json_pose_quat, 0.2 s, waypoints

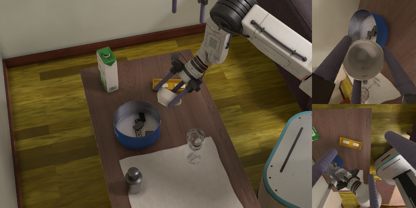R 701 -73 320, 0 0 -100, 0 -100 0, 116. L 651 216 148, 45 61 -65, 5 -74 -67, 75. Camera 63 1323 1581, 32 -56 -76, -87 -49 0
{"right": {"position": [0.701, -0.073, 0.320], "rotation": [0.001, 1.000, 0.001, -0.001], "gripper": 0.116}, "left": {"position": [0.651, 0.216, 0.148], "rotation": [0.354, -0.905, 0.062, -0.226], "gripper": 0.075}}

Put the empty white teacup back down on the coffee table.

{"right": {"position": [0.701, -0.074, 0.320], "rotation": [0.000, 1.000, 0.000, 0.000]}, "left": {"position": [0.643, 0.202, 0.144], "rotation": [0.286, -0.932, 0.034, -0.222], "gripper": 0.062}}
